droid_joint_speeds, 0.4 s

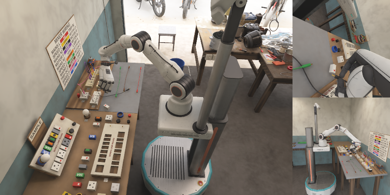R joints 34 54 73 -111 -106 31, 613 -192 101, 38 31 -87, -59 81 3, 0, tips 25 52 155, 26 76 157, 9 64 89, -15 61 80, -31 59 72. Torso joints 584. Base. Camera 186 869 1132, 7 -70 -71, -100 -9 0

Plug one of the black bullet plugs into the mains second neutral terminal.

[0.09, 0.32, -0.21, 0.70, -0.09, -0.68, 1.00, 0.000, 0.000, 0.000, 0.000, 0.000, 0.000, 0.000, 0.000, 0.000, 0.000, 0.000, 0.000, 0.000, 0.000, 0.000, 0.000, 0.000, 0.000, 0.000]
